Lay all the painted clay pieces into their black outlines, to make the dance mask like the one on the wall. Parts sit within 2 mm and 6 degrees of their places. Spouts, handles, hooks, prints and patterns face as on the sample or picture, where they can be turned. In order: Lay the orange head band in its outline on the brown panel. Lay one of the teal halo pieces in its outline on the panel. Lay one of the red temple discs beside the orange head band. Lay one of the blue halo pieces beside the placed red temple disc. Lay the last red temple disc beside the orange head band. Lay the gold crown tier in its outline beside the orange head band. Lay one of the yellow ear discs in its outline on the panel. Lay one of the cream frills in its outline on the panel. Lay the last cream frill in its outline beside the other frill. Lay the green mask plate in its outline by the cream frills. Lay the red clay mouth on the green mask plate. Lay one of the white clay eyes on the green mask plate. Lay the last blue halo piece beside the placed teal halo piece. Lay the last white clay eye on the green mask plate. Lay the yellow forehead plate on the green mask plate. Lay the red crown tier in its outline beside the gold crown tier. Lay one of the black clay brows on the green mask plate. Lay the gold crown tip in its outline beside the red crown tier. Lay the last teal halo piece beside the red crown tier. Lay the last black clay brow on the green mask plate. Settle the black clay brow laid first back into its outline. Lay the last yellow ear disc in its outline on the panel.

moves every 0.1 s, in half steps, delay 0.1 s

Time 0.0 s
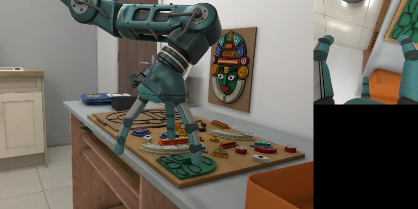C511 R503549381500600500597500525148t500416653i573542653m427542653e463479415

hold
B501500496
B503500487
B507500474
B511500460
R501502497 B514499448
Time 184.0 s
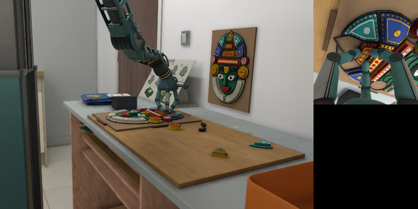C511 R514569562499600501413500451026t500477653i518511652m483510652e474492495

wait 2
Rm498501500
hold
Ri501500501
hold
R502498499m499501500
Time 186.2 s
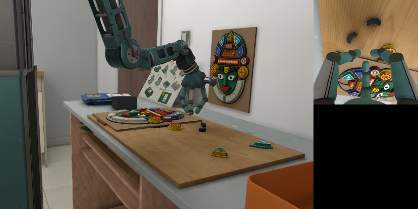C511 R540560514500600500403500477024t500479651i517510651m483510651e475507465

R539530424500516500500t500503499i496498499m504498499
R525536452500510500500t500498501i504502502m497502502
R514532477
R506520493
R502508499
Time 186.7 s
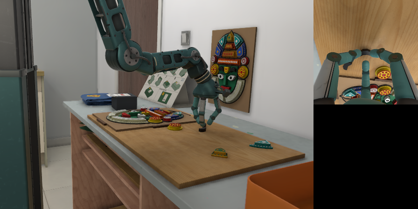C511 R546567503499600501401500485024t500479652i518510652m482510652e476508461

R498502501
hold
hold
R500508500
R500516500
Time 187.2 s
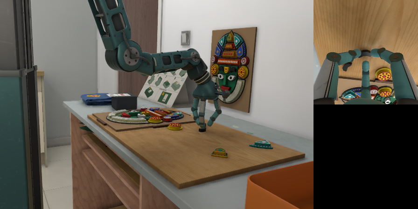C511 R546568503500600500401500485026t500479652i519511652m482511652e476508461

R500518500
R501514502t500502500i498499500m502499500
R500510500t500504500i496498500m504498500
R500506500
R499504498497502499500t500504500i496497500m504498500
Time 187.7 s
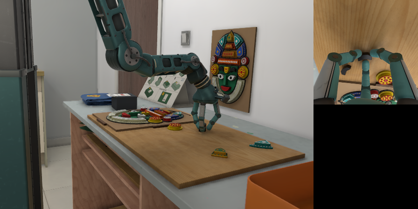C511 R546571503500600500401500485021t500481652i517510652m484509652e476507461

Rt500504500i496497500m504498500
R500500500500500500500t500504500
Rt500501499i497498498m503498498
R500500500t500504498i493496496m507496496
hold
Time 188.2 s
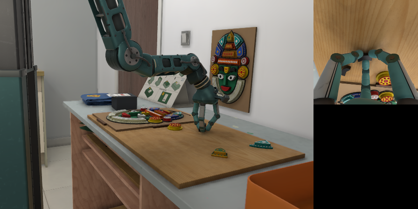C511 R546572503500600500401500485016t500484652i514508653m486508653e476507461

Rt500504498i494497497
hold
hold
hold
hold
R500492500
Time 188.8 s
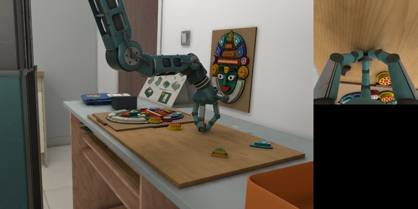C511 R546572503500600500401500485015t500484652i513508652m486508652e476507461

R500482500
R501468502500504500500
R501458506500512500500
R501458517500530500500
R501468528500550500500
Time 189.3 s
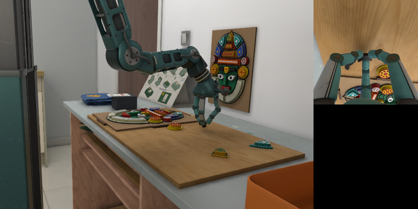C511 R546564504500600500400500496015t500484652i513508652m486508652e477507463

R501482537500566500500
R500494541500576500500
R497498543502582499500
R493498544505586496500
R490498542508586494500
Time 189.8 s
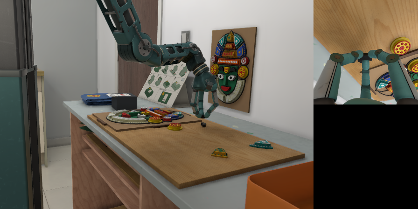C511 R546561515502600501420501560015t500484652i513508652m486508652e485499477

R487500541512586493500
R484500539515586495500
R480498539516586497500
R480498539517586499500
R477498538516586502500
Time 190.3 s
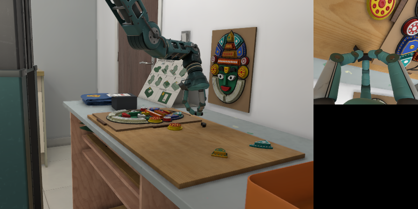C511 R541561525510599510486492599015t500484652i513508652m486508652e490490488

R474498535514586507500
R473498533513586510500
R472498532514586511500
R469496529514586511500
R465498526513586514500
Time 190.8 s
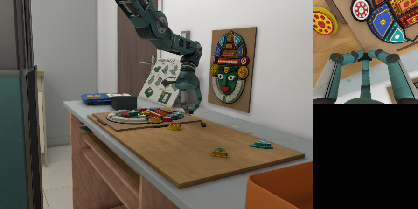C511 R534561534512598513560483578015t500484652i513508652m486508652e495482493

R463498525511586515500
R462498523510586513500
R459500522508586514500m506495496
R458500518505586515500m506495496
R457500516503586516500m506495496
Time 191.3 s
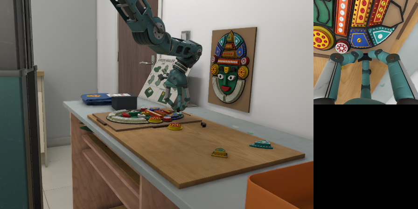C511 R523560540509599511599489511014t500484652i513508652m486508652e492489488

R457502512498586516500m505495497
R456504508496586517500m505495497
R453504507493586514500m505495497
R454504505492584512500m505495497
R452502501495586509500m505495497
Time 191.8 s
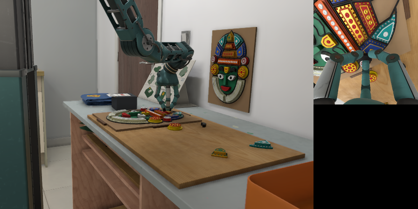C511 R511561543502600502579500439014t500484652i513508652m486508652e482499480

R451502497497586503500i495497497m505495497
R452502495498584501500m505495497
R456502493501578502500m505495497
R461506491501566502500m505495497
R470508491500552500500m505495497
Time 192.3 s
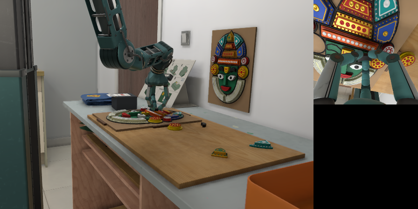C511 R499562542500600500519500402014t500484652i513508652m486508652e468508468

R481512495500536500500m505495497
R488512497500520500500i496497498m505495497
R495508498500508500500m505495497
Rm505495497
Rm505495497
